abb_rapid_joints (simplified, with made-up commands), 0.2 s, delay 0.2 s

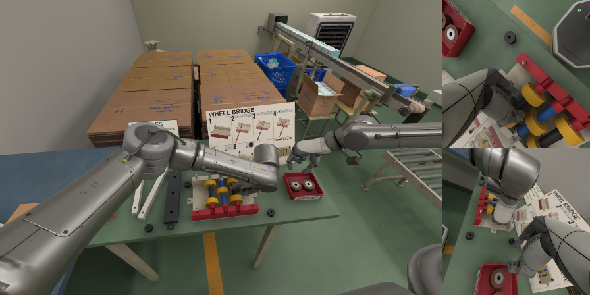R joints 62 97 -84 126 100 -27 -23, 500 -375 152, 0 0 -100, 56 83 0, 19, tips 15 26 134, 16 76 135, 7 47 80, -10 43 71. L joints 84 -2 -98 80 72 -78 1, 523 -148 43, 29 71 -65, 3 67 74, 18, tips 16 -32 134, 25 -66 136, 7 -67 136, -11 -47 60. Torso joints 802. Base. Camera 137 -19 665, 71 -13 -69, -18 -98 0
T_ROB_R: MoveAbsJ [61.6,96.5,-84.3,126.4,100.0,-27.2,-23.0], v10, fine, tool0;
T_ROB_R: g_MoveTo 18.9;
T_ROB_R: Set_thumb [14.6,26.3,133.9];
T_ROB_R: Set_index [16.4,75.5,135.3];
T_ROB_R: Set_middle [6.9,47.4,79.8];
T_ROB_R: Set_ring [-10.5,43.3,71.4];
T_ROB_L: MoveAbsJ [84.2,-1.8,-97.6,80.1,71.8,-78.2,1.2], v10, fine, tool0;
T_ROB_L: g_MoveTo 18.3;
T_ROB_L: Set_thumb [15.5,-32.2,134.4];
T_ROB_L: Set_index [25.3,-66.3,135.9];
T_ROB_L: Set_middle [6.8,-67.2,135.8];
T_ROB_L: Set_ring [-10.8,-46.8,60.4];
Set_torso [801.9];
Set_base [0.0,0.0,0.0];

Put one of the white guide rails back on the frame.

T_ROB_R: g_MoveTo 19.2;
T_ROB_R: Set_thumb [14.7,26.0,133.8];
T_ROB_R: Set_index [16.5,74.9,135.4];
T_ROB_R: Set_middle [6.7,47.7,79.7];
T_ROB_R: Set_ring [-10.5,43.3,71.5];
T_ROB_L: MoveAbsJ [84.3,-1.7,-97.5,80.4,71.8,-78.3,1.3], v10, fine, tool0;
T_ROB_L: g_MoveTo 25.7;
T_ROB_L: Set_thumb [14.5,-29.2,134.4];
T_ROB_L: Set_index [25.3,-71.9,136.0];
T_ROB_L: Set_middle [6.8,-71.5,135.8];
T_ROB_L: Set_ring [-10.8,-43.5,69.5];
